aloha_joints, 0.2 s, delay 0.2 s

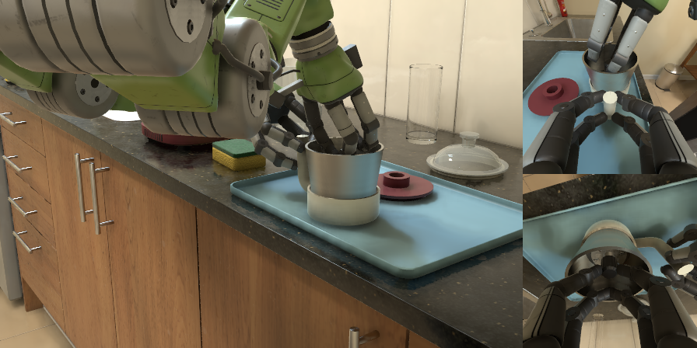R joints -31 -35 87 60 23 -119 -5, 476 -44 95, 36 -12 -92, 31 95 -1, 17, tips 19 -17 144, 18 16 145, -18 3 143, -18 -5 142. L joints 9 -4 46 56 115 -141 53, 478 53 73, -13 -85 -51, -99 15 0, 7, tips 18 11 146, 18 -11 146, -18 -11 146, -18 10 146. Torso joints 787. Base. Camera -192 -585 333, 65 70 -30, 73 -68 -1
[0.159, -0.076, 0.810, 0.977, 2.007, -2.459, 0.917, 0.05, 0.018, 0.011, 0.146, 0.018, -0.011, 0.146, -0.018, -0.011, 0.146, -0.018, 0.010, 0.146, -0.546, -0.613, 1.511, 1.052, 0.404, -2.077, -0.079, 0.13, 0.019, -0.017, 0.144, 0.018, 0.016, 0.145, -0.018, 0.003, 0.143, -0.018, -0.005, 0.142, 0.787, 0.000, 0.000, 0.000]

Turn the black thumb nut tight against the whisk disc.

[0.162, -0.083, 0.830, 0.963, 2.015, -2.463, 0.919, 0.00, 0.018, 0.005, 0.143, 0.020, -0.001, 0.141, -0.017, -0.003, 0.142, -0.017, 0.003, 0.143, -0.586, -0.463, 1.513, 0.876, 0.448, -2.300, 0.521, 0.02, 0.019, 0.024, 0.116, 0.019, -0.039, 0.094, -0.018, -0.043, 0.094, -0.018, 0.041, 0.095, 0.785, 0.000, 0.000, 0.000]
